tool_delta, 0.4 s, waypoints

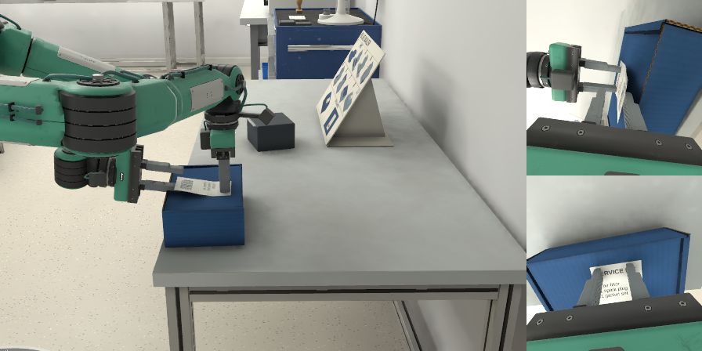R -83 477 1161, 1 100 0, 5 0 -100, 36. L -181 464 1151, 99 15 4, -15 99 -1, 27. Base. Camera 1349, 0 37 93, 100 1 0

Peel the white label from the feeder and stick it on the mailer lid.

R499501493500500500500 L488497472500500500500 B500500500
